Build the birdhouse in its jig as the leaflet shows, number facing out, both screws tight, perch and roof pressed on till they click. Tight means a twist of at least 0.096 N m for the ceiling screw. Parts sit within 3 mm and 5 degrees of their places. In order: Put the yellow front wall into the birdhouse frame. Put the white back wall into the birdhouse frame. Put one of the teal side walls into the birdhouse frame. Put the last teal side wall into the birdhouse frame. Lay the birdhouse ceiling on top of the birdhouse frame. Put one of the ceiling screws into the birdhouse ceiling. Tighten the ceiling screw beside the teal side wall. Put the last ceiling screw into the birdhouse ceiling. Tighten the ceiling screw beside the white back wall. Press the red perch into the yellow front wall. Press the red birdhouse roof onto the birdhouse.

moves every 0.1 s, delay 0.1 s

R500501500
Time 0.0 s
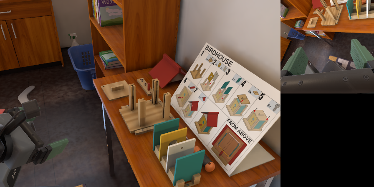C536 R455599353546543578571536439094e381555378

B500500503
B500500511
B500500523
B500500535
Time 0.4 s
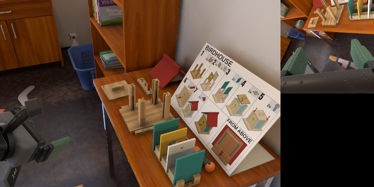C536 R456598355544543579572536440094e382555378

R500501501 B500500544
B500500552
R500501501 B500500560
B500500567
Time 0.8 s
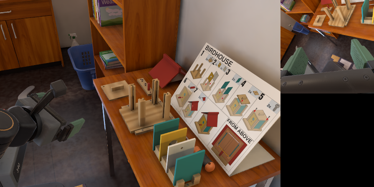C536 R460598371532543584580536451094e383555382

B500500573
R500502501 B500500576
B500500578
B500500578
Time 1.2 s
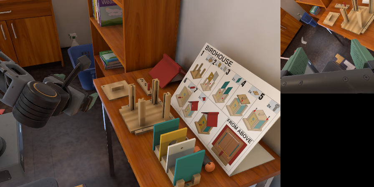C536 R463599399510543590589536473094e385555391

B500500577
B500500574
B500500569
B500500564
